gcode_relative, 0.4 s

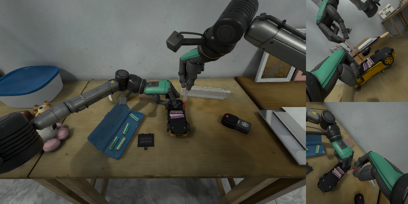R 588 -69 166, -1 -4 -100, 94 34 -3, 2, tips 15 38 125, 24 55 125, 6 56 125, -10 43 56, -22 42 51. L 614 -37 51, -1 -59 -80, 4 80 -59, 0, tips 21 -44 80, 17 -49 125, 6 -44 75, -10 -40 66, -22 -39 60. Base. Head 5 25. Camera 222 8 417, 74 7 -67, 8 -100 -2

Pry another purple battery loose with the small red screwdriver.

T1 G91 G1 X1.0 Y-7.1 Z-0.6 A3.3 B0.1 C0.0 S0.0
